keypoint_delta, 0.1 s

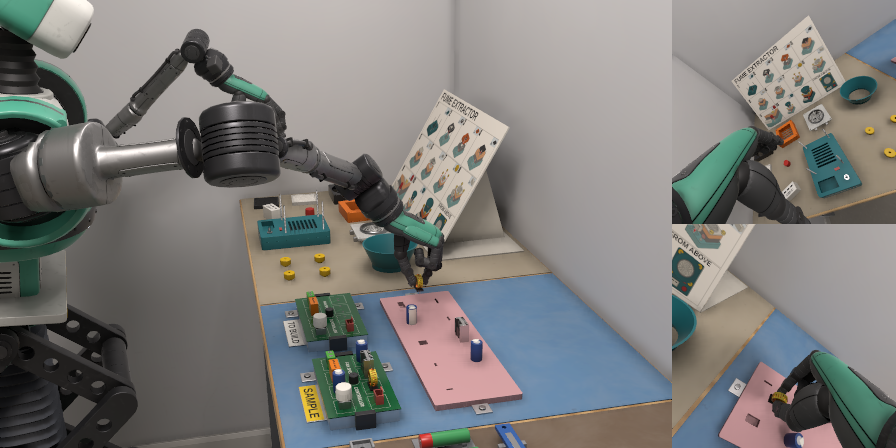R 120 559 1234, 0 100 0, 99 0 14, 0, tips 15 35 124, 16 56 126, 7 44 68, -10 40 60, -21 40 54. L -190 389 1623, 0 100 0, -95 0 -32, 96, tips 15 12 123, 21 -106 124, 4 -106 125, -13 -107 122, -28 -104 102. Base. Camera 622, -1 35 94, 100 4 0

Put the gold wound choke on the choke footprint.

R454500478499501499499501499t501513496i502487495m500500498r500501498l500500498 L500500500 B500500500
